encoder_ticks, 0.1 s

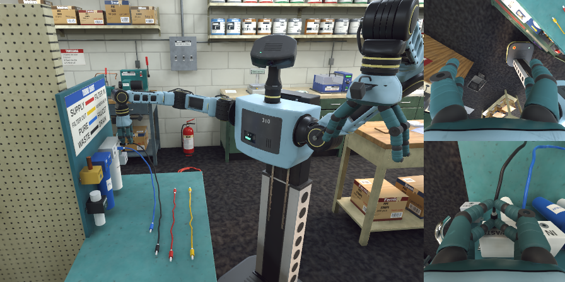R joints 97 83 -88 76 90 -101 -62, 417 -562 255, -3 2 -100, 57 82 0, 0, tips 19 -7 132, 19 6 131, -19 6 128, -19 -6 127. L joints 8 140 4 79 -41 109 -94, 346 453 529, 0 0 -100, 0 -100 0, 112, tips 19 66 131, 19 -66 131, -19 -66 131, -19 66 131. Torso joints 728. Base. Camera 896 636 724, -61 -71 -36, -76 65 0
3157,2992,1045,2913,3067,898,1341,0,19,-7,132,19,6,131,-19,6,128,-19,-6,127,2135,3641,2099,2941,1576,3291,976,112,19,66,131,19,-66,131,-19,-66,131,-19,66,131,728,0,0,2048

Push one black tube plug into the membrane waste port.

3152,2981,1041,2894,3068,903,1332,0,18,1,129,19,-3,127,-19,5,128,-19,-5,128,2128,3644,2103,2938,1579,3291,977,112,19,66,131,19,-66,131,-19,-66,131,-19,66,131,728,0,0,2048
